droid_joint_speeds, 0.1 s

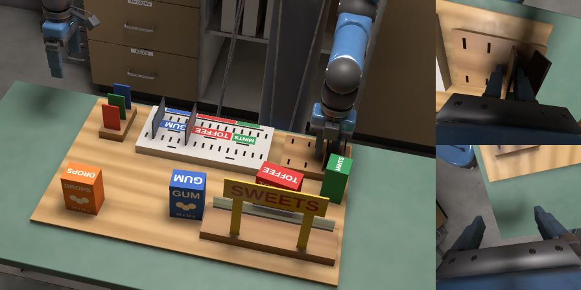R joints 15 22 91 0 -112 59, 541 -340 154, 0 0 -100, 96 28 0, 94. L joints 14 -4 106 0 -102 3, 399 294 58, 0 0 -100, -28 96 0, 24. Torso joints 830. Base. Camera 1453 538 1078, -64 -32 -70, -49 87 5

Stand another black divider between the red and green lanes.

[0.00, 0.00, 0.00, 0.00, 0.00, 0.00, 0.00, 0.00, 0.01, -0.02, 0.00, 0.01, 0.00, 1.00, 0.000, 0.000, 0.000, 0.00]
